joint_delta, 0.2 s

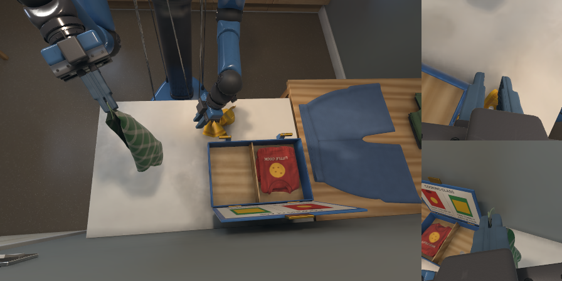R joints -5 18 141 21 -97 -8, 548 -92 566, 78 43 -45, 48 -88 -1, 3. L joints -6 -7 111 23 -90 -68, 432 93 195, 19 -41 -89, -96 -25 -9, 20. Torso joints 832. Base. Camera 751 64 947, -31 9 -95, 6 100 7

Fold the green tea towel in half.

R534502489585498462497 L541512476558503494500 B500500500
